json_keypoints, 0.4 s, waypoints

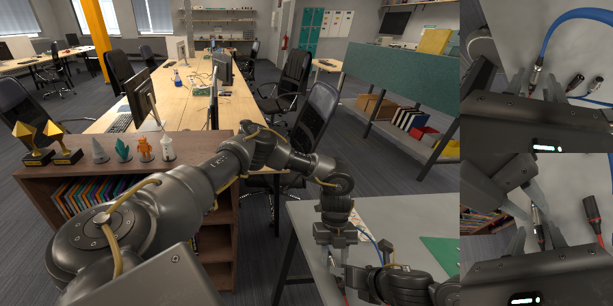R 538 131 40, 23 55 -80, 74 -63 -22, 45. L 562 169 25, -10 -33 -94, 75 -65 15, 45. Base. Camera 102 73 642, 49 68 -55, 81 -58 0
{"right": {"points": [510.6, 64.8, 136.0, 514.4, 151.8, 47.3, 562.4, 110.9, 32.9]}, "left": {"points": [573.6, 208.1, 137.4, 586.6, 147.5, 29.5, 537.6, 189.7, 19.7]}, "base": [0.0, 0.0, 0.000]}

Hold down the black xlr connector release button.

{"right": {"points": [513.0, 61.7, 139.8, 517.3, 148.2, 50.8, 565.4, 107.4, 36.8]}, "left": {"points": [588.3, 196.4, 130.2, 589.4, 146.9, 16.1, 539.5, 189.3, 16.0]}, "base": [-0.2, 0.0, 0.000]}
